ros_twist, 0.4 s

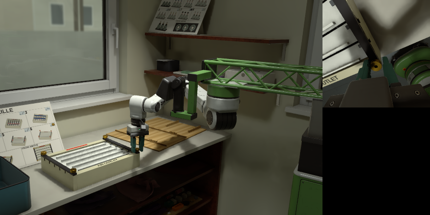R 694 129 92, 1 2 -100, -46 -89 -2, 31. Base. Camera -187 1331 678, 51 -82 -25, -84 -54 3

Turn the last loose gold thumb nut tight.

twist: {linear: {x: 0.000, y: -0.001, z: 0.001}, angular: {x: -0.02, y: -0.06, z: 2.09}}
gripper: {position: 0.031}
cmd_vel: {linear: {x: 0.000, y: 0.000}, angular: {z: 0.000}}
